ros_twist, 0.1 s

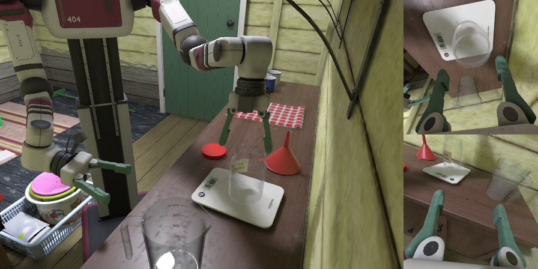R 509 -14 87, 54 80 -24, 83 -56 0, 100. L 596 287 186, 17 -9 -98, 69 73 5, 95. Camera 1075 -32 518, -81 34 -48, 38 92 2

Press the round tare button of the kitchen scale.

right_twist: {linear: {x: 0.000, y: -0.001, z: 0.000}, angular: {x: 0.00, y: 0.00, z: 0.00}}
right_gripper: {position: 0.100}
left_twist: {linear: {x: 0.008, y: -0.218, z: 0.068}, angular: {x: 0.56, y: 0.08, z: -1.83}}
left_gripper: {position: 0.058}
